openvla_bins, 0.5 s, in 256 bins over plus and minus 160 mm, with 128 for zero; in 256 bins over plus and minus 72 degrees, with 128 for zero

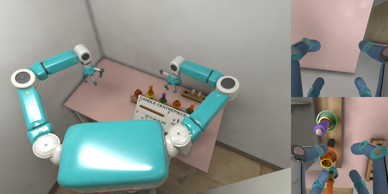R 175 -63 1122, 0 55 84, 95 -27 18, 49, tips 0 -31 123, 32 0 123, 0 31 123, -32 0 123. L -328 -116 1077, 0 53 85, 45 75 -48, 78, tips 0 45 123, 45 0 123, 0 -45 123, -45 0 123. Base. Camera 1177, 0 -54 -84

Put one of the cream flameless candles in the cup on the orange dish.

203 127 172 128 128 128 101 128 128 128 128 128 128 128 128 128 128 128 128 128 128 128 128 128 128 158 128 128 128 128 128 128 128 128 128 128 128 128 128 128 128
